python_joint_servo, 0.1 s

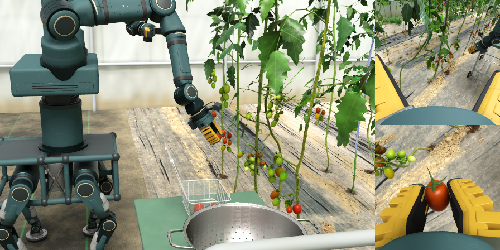R joints -18 85 -47 101 163 33 65, 598 -270 593, 57 -14 -81, -46 -87 -18, 22. L joints 52 38 0 97 65 86 28, 485 421 908, 56 -82 -7, -83 -56 -4, 87. Torso joints 18. Camera 168 -1842 1126, 19 94 -29, 98 -20 2
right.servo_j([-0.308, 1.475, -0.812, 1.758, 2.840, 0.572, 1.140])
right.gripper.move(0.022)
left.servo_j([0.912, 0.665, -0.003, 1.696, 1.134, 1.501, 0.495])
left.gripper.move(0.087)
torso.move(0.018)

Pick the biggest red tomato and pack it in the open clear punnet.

right.servo_j([-0.321, 1.481, -0.918, 1.815, 2.789, 0.566, 1.256])
right.gripper.move(0.016)
left.servo_j([0.912, 0.661, -0.003, 1.699, 1.134, 1.501, 0.497])
torso.move(0.017)
